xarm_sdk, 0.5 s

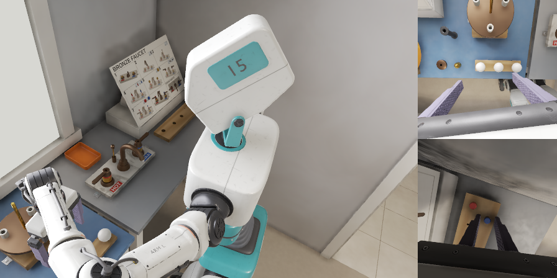R 361 -636 37, 0 0 -100, -100 -1 0, 36. L 404 338 231, 0 0 -100, 0 -100 0, 128. Base. Camera -2 649 1087, 14 -71 -69, -94 -32 14
right.set_servo_cartesian([360.5, -635.7, 36.7, 180.0, 0.1, -89.6])
right.set_gripper_position(236)
left.set_servo_cartesian([404.4, 338.4, 230.9, -180.0, 0.0, 0.0])
left.set_gripper_position(850)
base.move(0.0, 0.0, 0.0)

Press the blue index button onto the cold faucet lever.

right.set_servo_cartesian([360.5, -635.7, 35.6, 180.0, 0.0, -89.7])
right.set_gripper_position(0)
left.set_servo_cartesian([404.4, 338.4, 230.9, -180.0, 0.0, 0.1])
base.move(-0.1, -0.1, 0.0)
